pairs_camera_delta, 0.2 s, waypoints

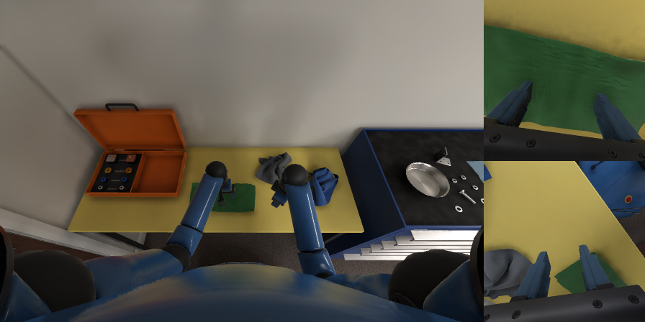R 148 157 820, -8 49 87, -54 71 -45, 44. L -92 158 916, 0 54 84, -100 0 0, 90. Base. Head 0 57. Camera 887, 0 -54 -84

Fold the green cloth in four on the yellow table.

R: position x=+0 y=+0 z=+0 | L: position x=+0 y=+3 z=+4 rotation rx=+0.1 ry=+0.0 rz=+0.0 | base forward=+0 left=+0 turn_left=+0.0
